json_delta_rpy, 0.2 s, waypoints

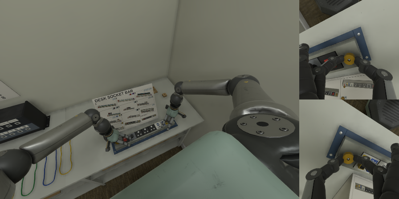R 434 -405 62, -2 5 -100, -45 89 6, 18, tips 0 -20 144, 23 90 139, 0 15 145, -23 90 139. L 473 8 61, -7 -10 -99, 53 84 -12, 17, tips 0 19 143, 23 -87 141, 0 -16 146, -23 -89 140. Base. Head -30 50. Camera 122 -41 839, 56 -32 -77, -50 -87 0

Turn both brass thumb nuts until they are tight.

{"right": {"position": {"x": 0.0, "y": 1.2, "z": 0.1}, "rotation": {"roll": 0.0, "pitch": 0.1, "yaw": -29.0}, "grip": 0.03, "thumb": {"thumb_x": 0.0, "thumb_y": 26.4, "thumb_z": -13.1}, "index": {"index_x": 0.0, "index_y": -7.0, "index_z": 4.0}, "middle": {"middle_x": 0.0, "middle_y": -37.4, "middle_z": -24.0}, "ring": {"ring_x": 0.0, "ring_y": -2.0, "ring_z": 1.0}}, "left": {"position": {"x": -1.0, "y": -1.7, "z": 0.0}, "rotation": {"roll": 0.8, "pitch": -0.7, "yaw": -27.5}, "grip": 0.02, "thumb": {"thumb_x": 0.0, "thumb_y": -24.8, "thumb_z": -12.4}, "index": {"index_x": 0.0, "index_y": 3.6, "index_z": 2.4}, "middle": {"middle_x": 0.0, "middle_y": 40.0, "middle_z": -25.0}, "ring": {"ring_x": 0.0, "ring_y": 1.0, "ring_z": 0.7}}, "base": {"forward": -0.3, "left": 0.4, "turn_left": 0.0}, "head": {"pan": 0.3, "tilt": -0.1}}
